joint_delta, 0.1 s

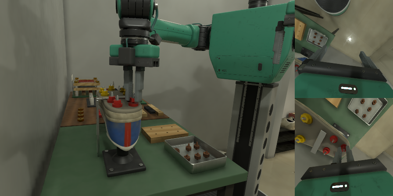R joints 93 13 -94 64 -86 87 -150, 717 -41 194, 0 1 -100, -37 93 0, 15. L joints 116 57 -103 121 106 -90 63, 474 253 295, -1 0 -100, 0 100 0, 110. Torso joints 641. Camera 1001 299 286, -68 -70 -21, -72 69 4

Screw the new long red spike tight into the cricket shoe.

R504498490499507495625485 L499500500500499501500500 T501
